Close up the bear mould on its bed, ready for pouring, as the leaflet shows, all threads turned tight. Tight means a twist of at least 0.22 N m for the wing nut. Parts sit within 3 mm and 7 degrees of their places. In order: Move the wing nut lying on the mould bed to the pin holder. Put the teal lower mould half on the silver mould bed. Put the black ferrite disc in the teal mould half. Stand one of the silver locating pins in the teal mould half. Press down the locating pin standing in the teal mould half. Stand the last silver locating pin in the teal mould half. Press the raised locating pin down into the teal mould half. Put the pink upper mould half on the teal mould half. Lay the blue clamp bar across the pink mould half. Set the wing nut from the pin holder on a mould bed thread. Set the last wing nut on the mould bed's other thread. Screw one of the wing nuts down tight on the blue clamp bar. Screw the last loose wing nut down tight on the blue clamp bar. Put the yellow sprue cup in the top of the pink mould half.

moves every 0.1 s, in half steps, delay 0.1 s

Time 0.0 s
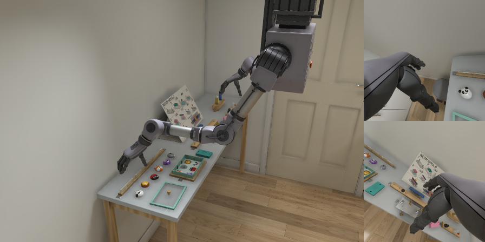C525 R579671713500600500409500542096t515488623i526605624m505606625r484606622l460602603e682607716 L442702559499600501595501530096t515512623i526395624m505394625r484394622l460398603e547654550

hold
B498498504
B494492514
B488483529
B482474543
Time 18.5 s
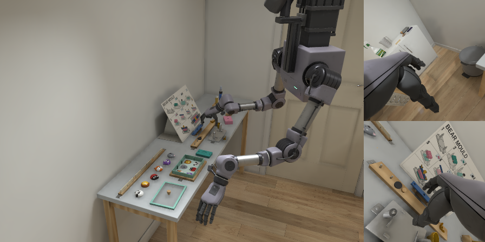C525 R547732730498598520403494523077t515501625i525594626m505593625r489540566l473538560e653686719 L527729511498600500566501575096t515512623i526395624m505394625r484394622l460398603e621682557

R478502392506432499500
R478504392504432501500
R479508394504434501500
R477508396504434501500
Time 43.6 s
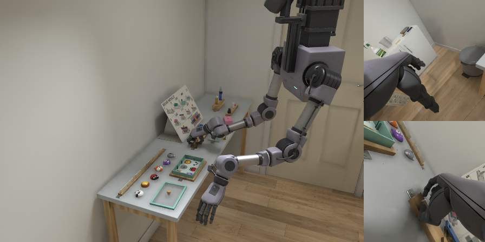C525 R520754701482594528402482498010t516528608i522563609m505544574r489540566l473538559e630691687 L527729510498600500566501575096t515512623i526395624m505394625r484394622l460398603e621682557

Ri500495500
Rt500504500i500495500
Ri500495500
Rt500503500i500495500
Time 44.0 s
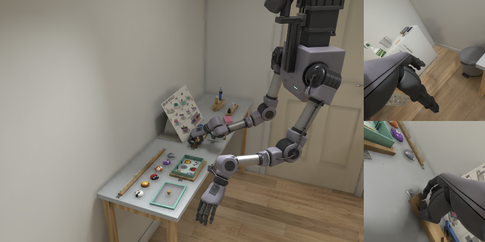C525 R520754701482594528402482498001t516534609i522556610m505544574r489540566l473538559e630691687 L527729510498600500566501575096t515512623i526395624m505394625r484394622l460398603e621682557

Rt500503500i500495500
Rt500504500i500495500
Rt500501499i500499499
Rt501503498i500497497m500500498r500500498l500500499
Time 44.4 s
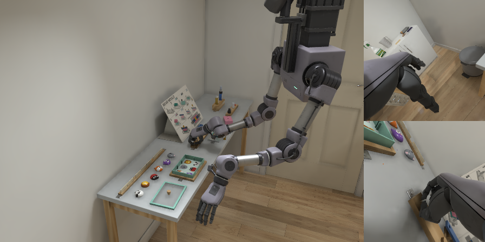C525 R520754701482594528402482498000t515536609i521552611m505544574r489540566l473538559e630691687 L527729510498600500566501575096t515512623i526395624m505394625r484394622l460398603e621682557

Rt501505497i500495496m500500497r500500497l500500497
Rm500500497
Rt501505497m500500497r500500497
Rm500500497r500500497l500500498
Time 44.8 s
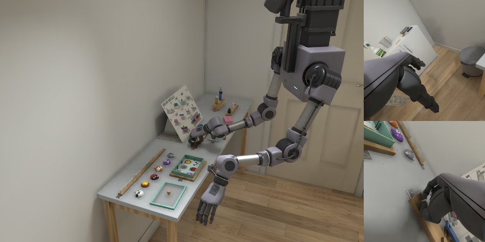C525 R520754701482594528402482498000t515536608i521552609m505544571r489540563l473538557e630691687 L527729510498600500566501575096t515512623i526395624m505394625r484394622l460398603e621682557

Rt501505498m500500497l500500498
Rm500500497r500500497l500500498
R500498500m500500497l500500498
R500490500
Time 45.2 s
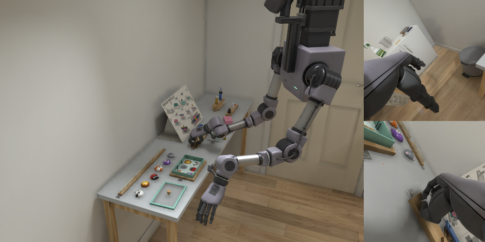C525 R520754701482594528402482498000t515537608i521552609m505544568r489540560l473538555e630691687 L527729510498600500566501575096t515512623i526395624m505394625r484394622l460398603e621682557

R500480500i500495498m500500497r500501497l500501498
R500470500
R503464505499500502500
R520460520491496508500m500501498r500501499l500501499
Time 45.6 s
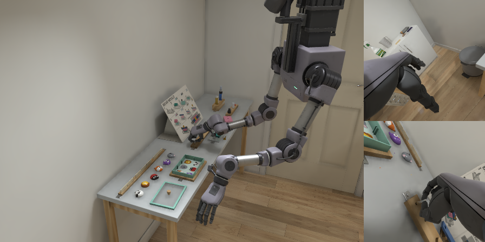C525 R520749701481594528402481498000t515536608i521551610m505544565r488541557l473538552e631692687 L527729510498600500566501575096t515512623i526395624m505394625r484394622l460398603e621682557

R539460541483492515500
R561462561478490518500
R574470574481490518500r500501499l500501499
R584478581489494511500
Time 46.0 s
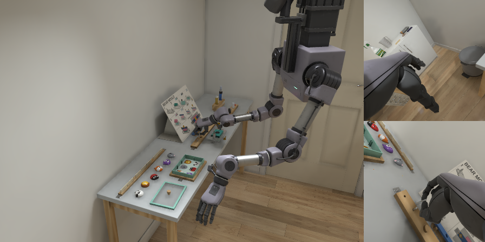C525 R529741711470594515405470496000t515536608i521551610m505545563r488542556l472539552e644692698 L526729510499600500566501575096t515512623i526395624m505394625r484394622l460398603e621682557

R584486581498500503500
R581492581505502497500
R579498580509504492500
R579504580513506487500
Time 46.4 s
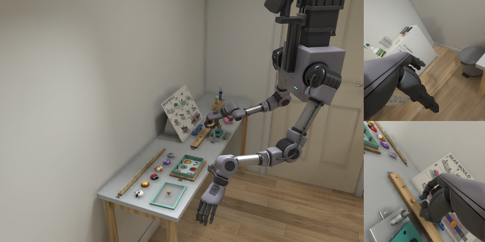C525 R547738728469594514405469495000t515536608i521551610m505545563r488543555l472540551e663684722 L527729510499600500566501575096t515512623i526395624m505394625r484394622l460398603e621682557

R576512575516508482500
R561522561516508482500
R545530546514506485500
R524534524507504491500
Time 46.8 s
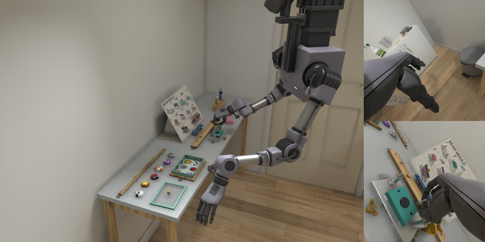C525 R563741743481595525402481497000t515536608i521551610m505545563r488543555l472540551e671672736 L527730511499600500566501575096t515512623i526395624m505394625r484394622l460398603e621682557

R508530506
R501518498
hold
R498500499
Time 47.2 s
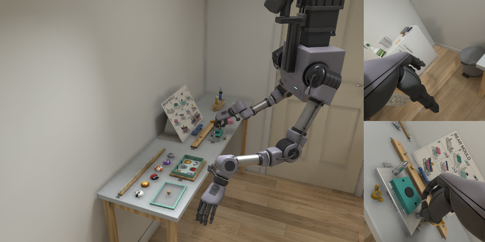C525 R565746745484595527401484498000t515536608i521551610m505545563r488543555l472540551e672673734 L527729510498600500566501575096t515512623i526395624m505394625r484394622l460398603e621682557

hold
hold
R499504502504500501500
R497508500509500502500
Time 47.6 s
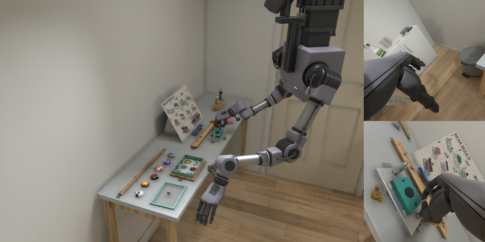C525 R565746745484595528401483498000t515536608i521551610m505545563r488543555l472540551e672674734 L527729511498600500566501575096t515512623i526395624m505394625r484394622l460398603e621682557

R498512499
R500510500
R499506502t503505498i500495497
R499504502
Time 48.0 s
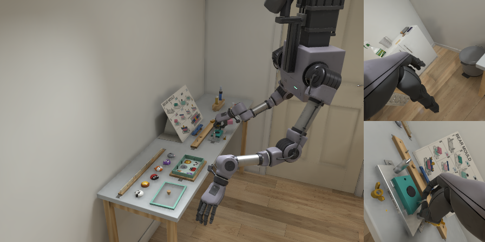C525 R564748745483593531402483498000t515537608i521551610m505545563r488543555l472540551e671676732 L527729511498600500566501575096t515512623i526395624m505394625r484394622l460398603e621682557

hold
hold
R501504498
hold
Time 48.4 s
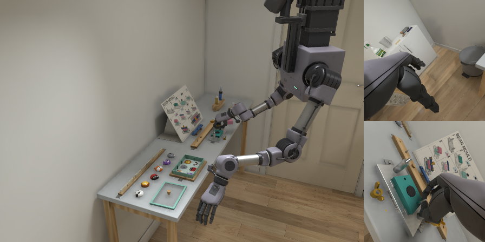C525 R564748745483594531402483498000t515536608i521551609m505545563r488543555l472540551e671676732 L527729511498600500566501575096t515512623i526395624m505394625r484394622l460398603e621682557

R503506500
hold
R501504498
hold
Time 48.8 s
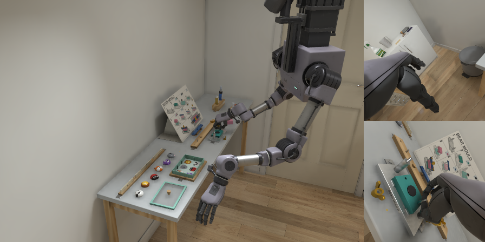C525 R565749745483594531402483498000t515536608i521551609m505545563r488543555l472540551e671676731 L527729511498600500566501575096t515512623i526395624m505394625r484394622l460398603e621682557

hold
Rt502504498i500497498
Rt501501499i500499499
Rt500499500i500501500
hold
Rt500499500i500501500
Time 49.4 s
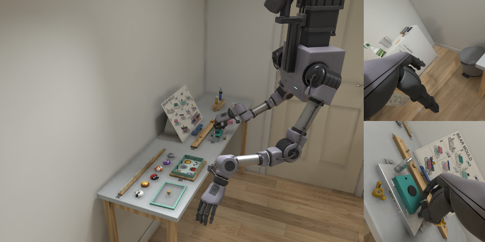C525 R565749745483594531402483498000t515535608i521552609m505545563r488543555l472540551e671676731 L527729511498600500566501575096t515512623i526395624m505394625r484394622l460398603e621682557

Rt500499500i500501500
Rt500497500i500503500
Rt500493500i501509500m500499503r500499503l500499502
Rt500492501i501511500m500499507r500499505l501498505
Rm500499508r500499505l501498506
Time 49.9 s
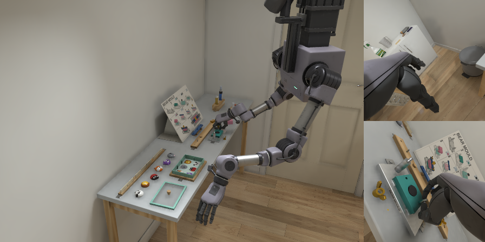C525 R565749745483594531402483498005t515531608i522558609m505544564r488542557l472539552e671676731 L527729510498600500566501575096t515512623i526395624m505394625r484394622l460398603e621682557

Rt500498500m500500506r500499505l500499505
Rt500501500m500500505r500499505l500500504
Rr500499505
hold
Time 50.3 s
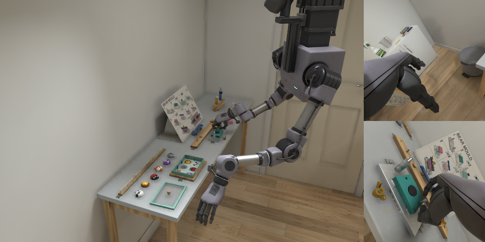C525 R565749745483594531402483498012t515527608i523565609m505543573r489541563l473538558e671676731 L527729510498600500566501575096t515512623i526395624m505394625r484394622l460398603e621682557

hold
R500488500
R500476500
R503474502501502496500
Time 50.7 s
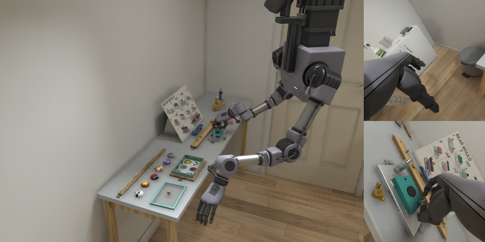C525 R564748745483594531402483498011t515528609i523565609m505543574r489540566l473538559e671676731 L527729510498600500566501575096t515512623i526395624m505394625r484394622l460398603e621682557

R506480502500504490500
R512488501502506478500
R517494501500508467500
R521496499500510462500
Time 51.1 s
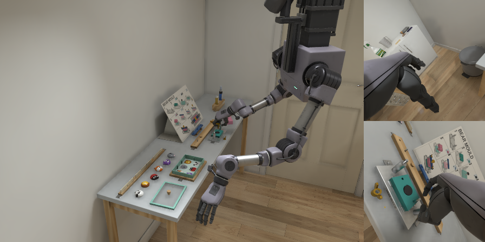C525 R567744746495595532400494501011t515528609i523565609m505543574r489540566l473538559e671674734 L527729510498600500566501575096t515512623i526395624m505394625r484394622l460398603e621682557

R520496500501510463500
R514500501501508473500
R508504499500504484500
R504508498501502493500
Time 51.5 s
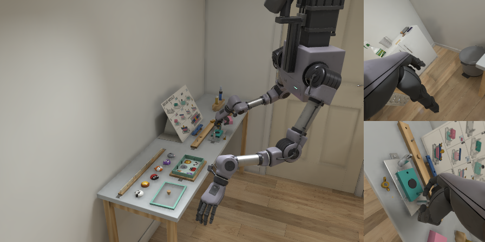C525 R572744746519593531402517507011t515528609i523565609m505543574r489540566l473538559e666675734 L526729510498600500566501575096t515512623i526395624m505394625r484394622l460398603e621682557

R502510501
R502510501i500500501
R504512501
R506514499i500502502
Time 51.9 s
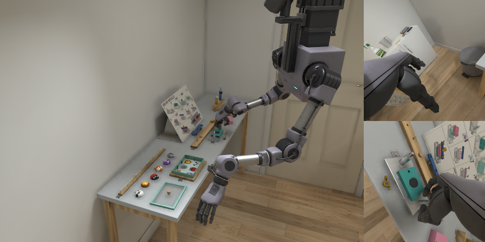C525 R572745746520593532402519508010t515528609i522563608m505543574r489540566l473538559e665677733 L526729511498600500566501575096t515512623i526395624m505394625r484394622l460398603e621682557

R506514499i500503502
Ri500504503
hold
R504510501i500505504
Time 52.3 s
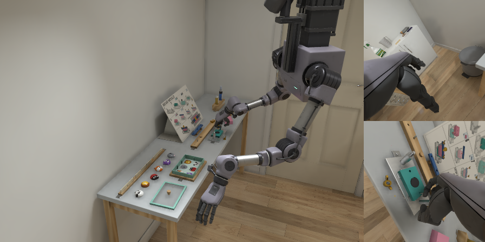C525 R572746746520593531402518508009t515528609i522562608m505543574r489540566l473538559e665677732 L526729511498600500566501575096t515512623i526395624m505394625r484394622l460398603e621682557

hold
Ri500506504
hold
R506512502i500506503
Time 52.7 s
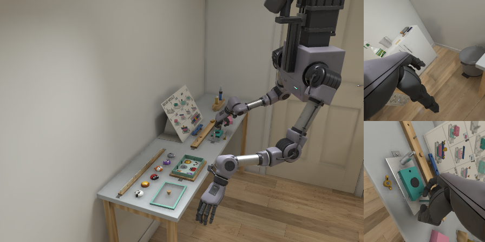C525 R572746746520593531402518508010t515528609i522563609m505543574r489540566l473538559e665677732 L526729511498600500566501575096t515512623i526395624m505394625r484394622l460398603e621682557

R506514502i500507503
R507516501
R508516499
R510518500
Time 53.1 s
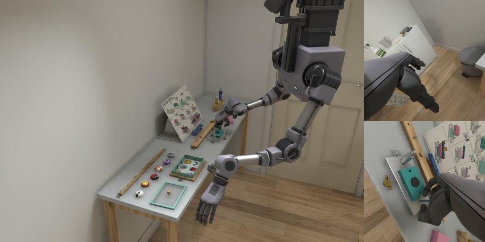C525 R572747746519593532402518507010t515528609i522563609m505543574r489540566l473538559e665677732 L526729511498600500566501575096t515512623i526395624m505394625r484394622l460398603e621682557

Ri500507504
hold
Ri500508505
hold
R510516500i501509506
R510510500
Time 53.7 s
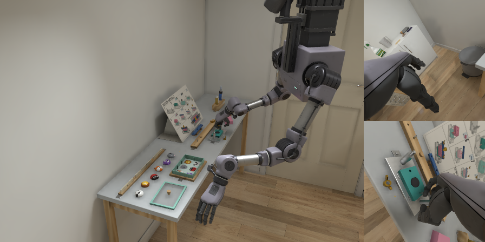C525 R572747746519593531402517507010t515528609i522563608m505543574r489540566l473538559e666677732 L526730511498600500566501575096t515512623i526395624m505394625r484394622l460398603e621682557

R509502502
R509498502i501509505
R504492501
R500482500500500500500i500505502
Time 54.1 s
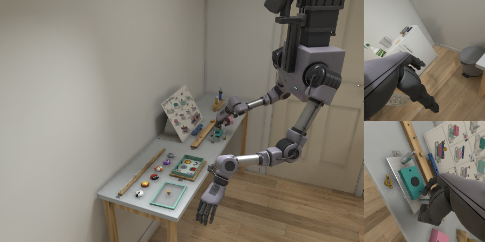C525 R573745746520593531402518508013t515528609i523569613m505543574r489540566l473538559e666676733 L527729511498600500566501575096t515512623i526395624m505394625r484394622l460398603e621682557

R492474497498498509500i500501500
R480474487492492529500i499495497
R465476473487486549500i499493496
R450482460484484556500
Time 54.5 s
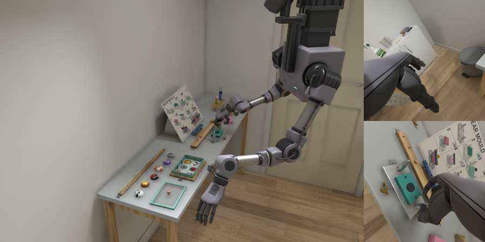C525 R569740744505596528400504503013t515528608i523569612m505543574r489540566l473538559e669673737 L526729511498600500566501575096t515512623i526395624m505394625r484394622l460398603e621682557

R434488448480484555500i500497498
R417494437482488539500
R405498430488494521500
R393502426495498506500
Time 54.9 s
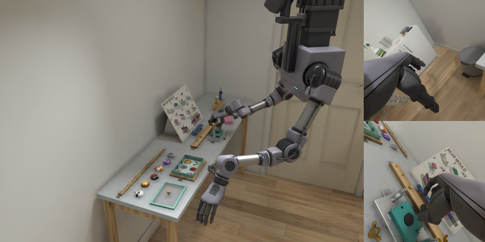C525 R553738732471594516404472496011t515528609i523565610m505543574r489540566l473538559e669677731 L527730511499600500566501575096t515512623i526395624m505394625r484394622l460398603e621682557

R393506426501502496500
R403512432513506487500
R415518436519508482500
R442520454517506485500
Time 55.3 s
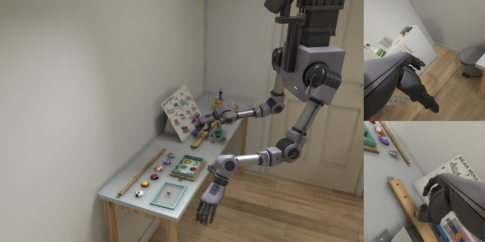C525 R531740717476595521403476497011t515528608i523565610m505543574r489540566l473538559e649690708 L527729511498600500566501575096t515512623i526395624m505394625r484394622l460398603e621682557

R465518473511504493500
R489512491
R497504498
hold
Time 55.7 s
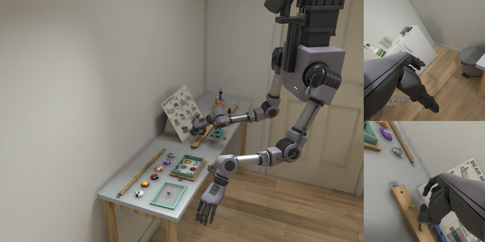C525 R524743712482594527402482498011t515528608i523565610m505543574r489540566l473538559e637692696 L527729510498600500566501575096t515512623i526395624m505394625r484394622l460398603e621682557

hold
R502500501
hold
R502500501501500498500
R500500503
hold
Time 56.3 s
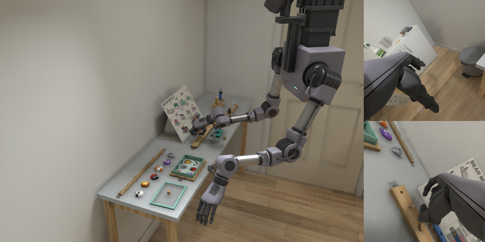C525 R525743712482594528402482498011t515528608i523565610m505543574r489540566l473538559e637692696 L527729510498600500566501575096t515512623i526395624m505394625r484394622l460398603e621682557

hold
hold
R501514498
R503528500499500502500
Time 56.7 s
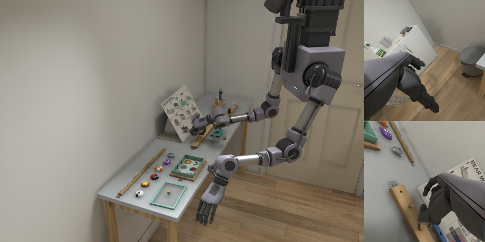C525 R524743712482594528402482498011t515528608i523565610m505543574r489540566l473538559e637692696 L527729510498600500566501575096t515512623i526395624m505394625r484394622l460398603e621682557

R503530500
R502528501
R500526500
R500524500
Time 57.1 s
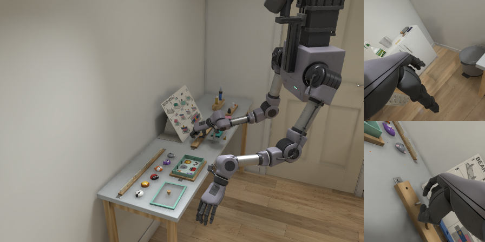C525 R525750712482594527402481498011t515528608i523565610m505543574r489540566l473538559e636692696 L527729510498600500566501575096t515512623i526395624m505394625r484394622l460398603e621682557

R500522500
R500518500
R500510500
hold
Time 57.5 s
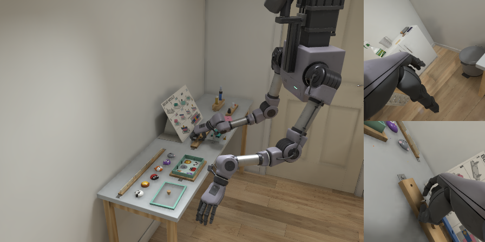C525 R525754712482594527402481498011t515528608i523565610m505543574r489540566l473538559e635692695 L527729510498600500566501575096t515512623i526395624m505394625r484394622l460398603e621682557

hold
hold
Rt501500500
R498502499
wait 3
R500500500t500503500i499497500
Rt500504500i499495500
hold
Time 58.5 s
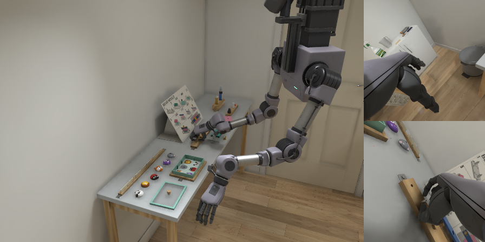C525 R525754712482594527402482498009t515530608i522564610m505543574r489540566l473538559e635692695 L527729510498600500566501575096t515512623i526395624m505394625r484394622l460398603e621682557

Rt500503500i499495500
Ri499495500
Rt500502500i499495500
Rt500503500i499495500
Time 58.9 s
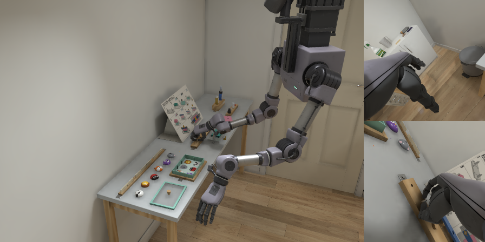C525 R525754712482594527402481498002t515533608i522557610m505543574r489540566l473538559e635692695 L527729510498600500566501575096t515512623i526395624m505394625r484394622l460398603e621682557

Rt500503500i500495500
Rt500504500i499495500
Rt500499500i500499500
Rt501502499i500498498
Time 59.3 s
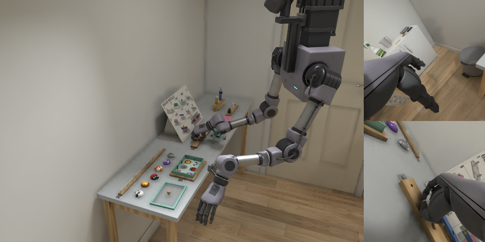C525 R525754712482594527402481498000t515536609i521552610m505543574r489540566l473538559e635692695 L527729510498600500566501575096t515512623i526395624m505394625r484394622l460398603e621682557

Rt501504497i500496496m500500497r500500497l500500498
Rt501506497
Ri500495498m500500497r500500497l500500497
Rm500500497r500500497
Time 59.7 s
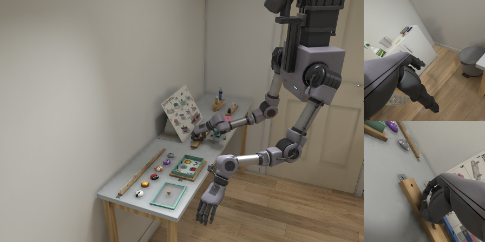C525 R525754712482594527402481498000t515536608i521552609m505543571r489540563l473538557e635692695 L527729510498600500566501575096t515512623i526395624m505394625r484394622l460398603e621682557

Rm500500497l500500498
Rm500500497r500500497l500500498
R500494500m500500497r500501497l500500498
R500486500
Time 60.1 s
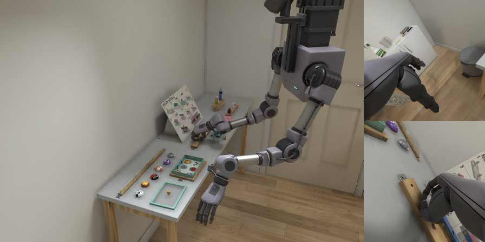C525 R525754712482594527402481498000t515536608i521551609m505544568r489541560l473538555e635692695 L527729510498600500566501575096t515512623i526395624m505394625r484394622l460398603e621682557

R500476500m500500497r500501497l500501498
R500466500
R512458507496498505500
R529452518489494511500m500501498r500501499l500501498
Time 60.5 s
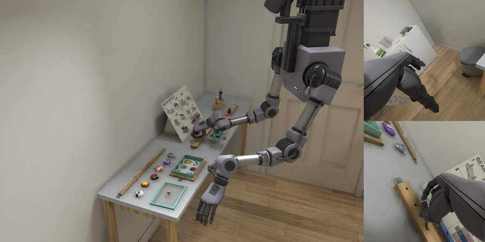C525 R525748712481594527402481498000t515536608i521551609m505544565r488542557l473539553e636692696 L526729510498600500566501575096t515512623i526395624m505394625r484394622l460398603e621682557

R555452530485492513500
R581458543486492512500
R596474550
R599492549502502497500
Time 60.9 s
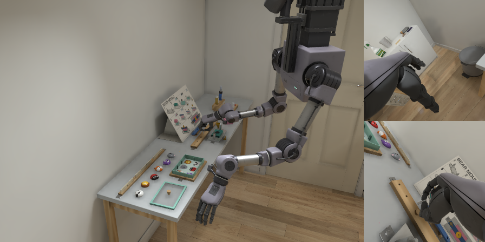C525 R538738719472594517404472495000t515536608i521551609m505545563r488543556l472540551e653690709 L527729511499600500566501575096t515512623i526395624m505394625r484394622l460398603e621682557

R586510542510506487500
R568532533516508482500
R540540521515506484500
R519538508
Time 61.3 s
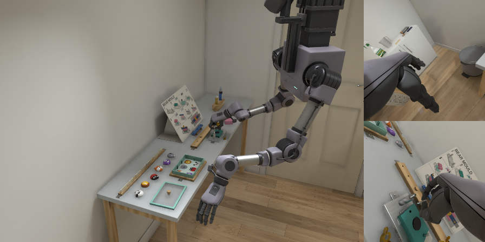C525 R556742728481595525402481497000t515536608i521551609m505545563r488543556l472540551e667683719 L527730511499600500566501575096t515512623i526395624m505394625r484394622l460398603e621682557

R503524502
hold
R498502499
hold
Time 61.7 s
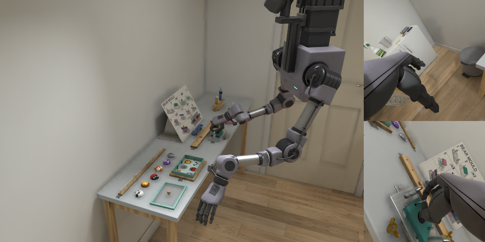C525 R557746728483595527401483497000t515536608i521551609m505545563r488543556l472540551e667684717 L527729510498600500566501575096t515512623i526395624m505394625r484394622l460398603e621682557

hold
R502506501
R502510501
R501510498
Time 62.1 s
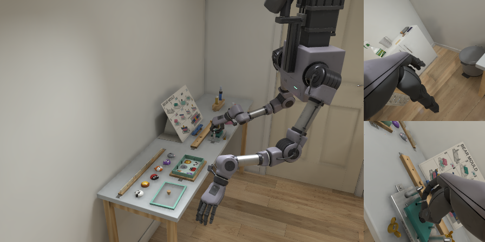C525 R557747729483595527401484497000t515536608i521551609m505545563r488543556l472540551e667684717 L527729511498600500566501575096t515512623i526395624m505394625r484394622l460398603e621682557

R500510500
R500508500
hold
hold
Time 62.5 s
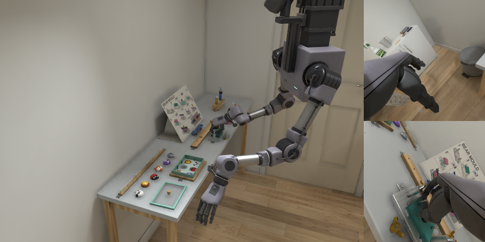C525 R557749728483595527401483497000t515536608i521551609m505545563r488543556l472540551e667685716 L527729511498600500566501575096t515512623i526395624m505394625r484394622l460398603e621682557

R502504501
R500502503
R500502503
hold
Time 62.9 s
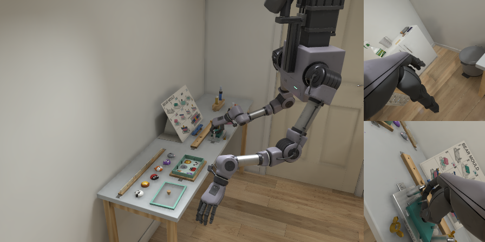C525 R557749729483595527401483497000t515536608i521551609m505545563r488543556l472540551e667685716 L527729510498600500566501575096t515512623i526395624m505394625r484394622l460398603e621682557

hold
hold
hold
R500502503
hold
